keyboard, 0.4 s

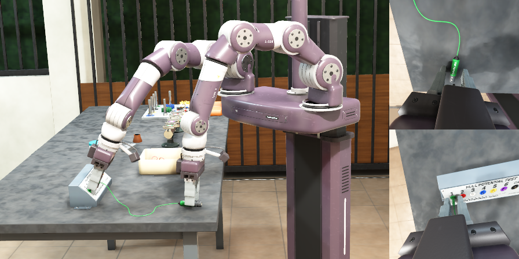R -325 582 1822, -41 91 3, 8 0 100, 19. L -35 620 1767, -8 100 2, 23 0 97, 39. Base. Camera 644, -1 23 97, 100 4 0

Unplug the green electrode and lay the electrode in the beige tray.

R> a2 f8 w1 L> f8 x11
